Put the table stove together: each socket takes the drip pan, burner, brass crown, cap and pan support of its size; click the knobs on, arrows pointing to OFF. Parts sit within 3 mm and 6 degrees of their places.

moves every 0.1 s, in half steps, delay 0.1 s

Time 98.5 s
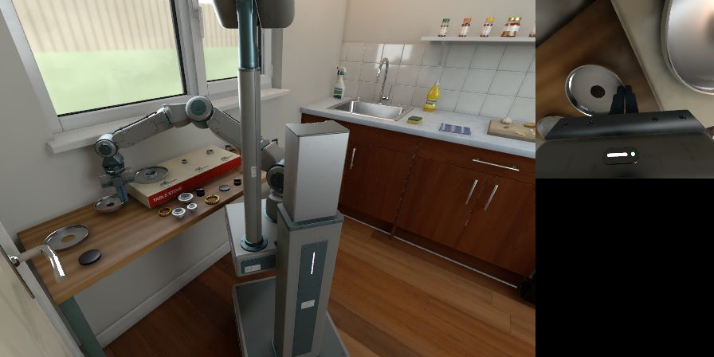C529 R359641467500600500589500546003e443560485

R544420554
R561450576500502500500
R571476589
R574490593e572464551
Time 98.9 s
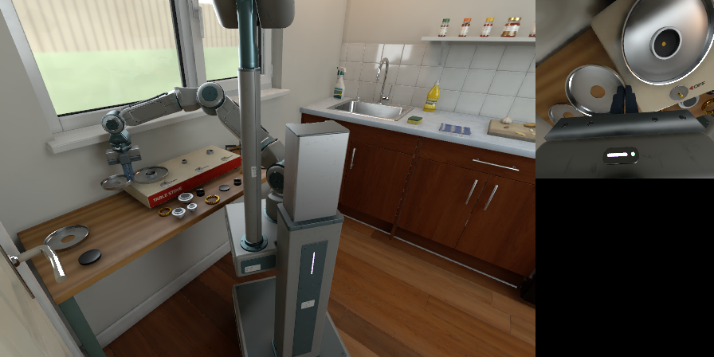C529 R370627480500600500589500545003e457548493

R574496593
R576500595500502500500
R576498593
R576498593500502500500
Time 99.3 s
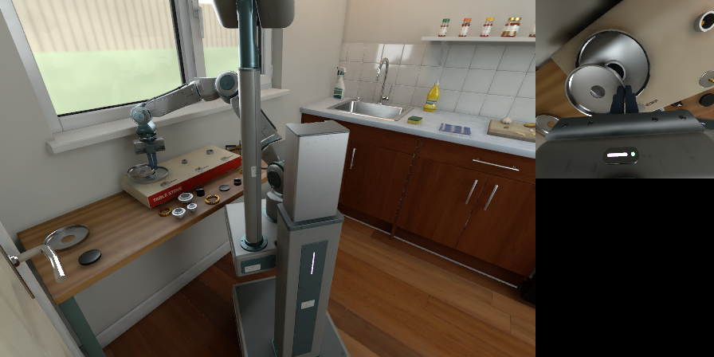C529 R386626500500600500590500544003e472542502

R574500593e565486533
R574500595500502498500e563492531
R574500595e559492526
R571500585500502500500e555494522
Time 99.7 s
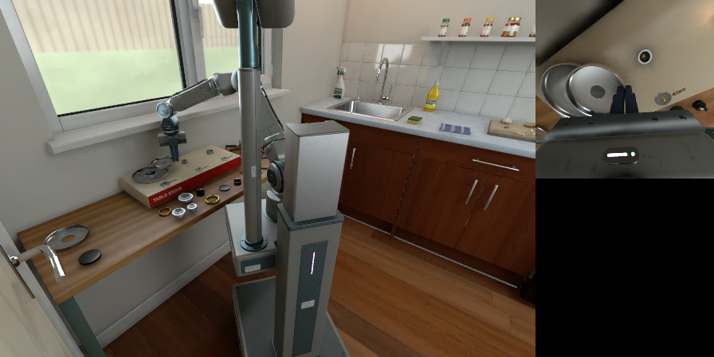C529 R403626521500600500590500543003e486539508

R563502575
R544506556
R527506535
R511504514
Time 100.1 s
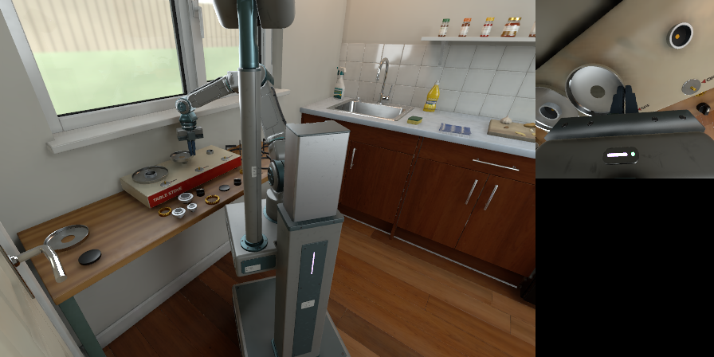C529 R414627535500600499590500543003e493539511

R504502504
hold
hold
R496508500
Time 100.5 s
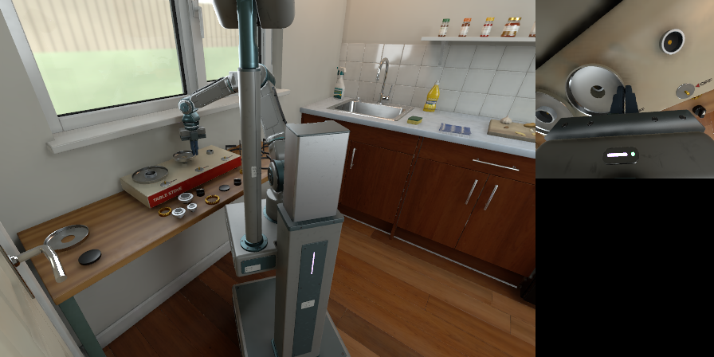C529 R415627536500600500590500543003e494539511

R492516502
R492518502
R496514502
R498514500
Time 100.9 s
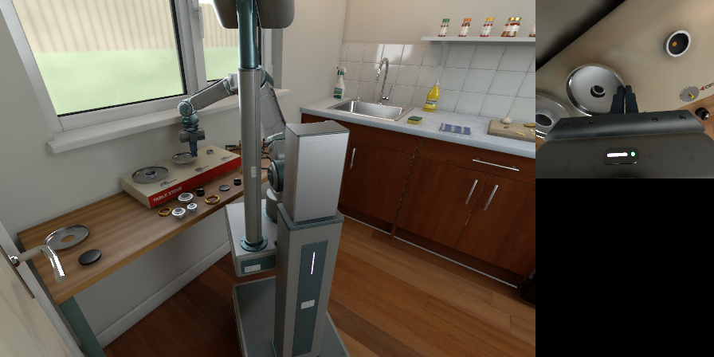C529 R414630536500600500590500543003e492541513

R500514500
R500514500
R500516500
R500514500
